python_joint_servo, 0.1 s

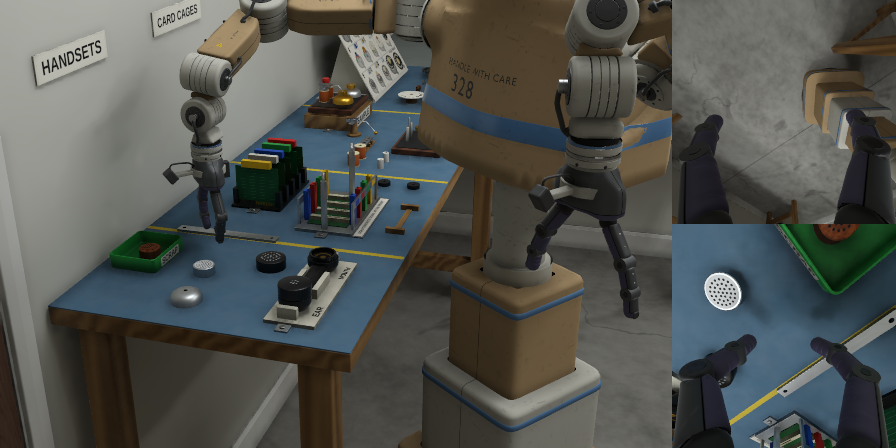R joints 95 44 -121 78 -63 9 -136, 427 -404 56, 0 0 -100, -15 -99 0, 57, tips 0 -37 146, 0 36 146. L joints -31 134 27 103 -69 32 -138, 361 434 266, 0 0 -100, 0 -100 0, 126, tips 0 75 146, 0 -74 147. Torso joints 628. Base. Camera 1124 1047 754, -52 -76 -40, -82 57 -2
right.servo_j([1.658, 0.764, -2.112, 1.365, -1.107, 0.151, -2.375])
right.gripper.move(0.057)
right.move_thumb(0.000, -0.037, 0.146)
right.move_index(0.000, 0.036, 0.146)
left.servo_j([-0.542, 2.332, 0.479, 1.801, -1.198, 0.563, -2.414])
left.gripper.move(0.126)
left.move_thumb(0.000, 0.075, 0.146)
left.move_index(0.000, -0.074, 0.147)
torso.move(0.628)
base.move(0.000, 0.000, 0.000)

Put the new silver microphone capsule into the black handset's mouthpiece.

right.servo_j([1.656, 0.754, -2.109, 1.357, -1.109, 0.154, -2.368])
right.gripper.move(0.058)
right.move_thumb(0.000, -0.038, 0.146)
right.move_index(0.000, 0.037, 0.147)
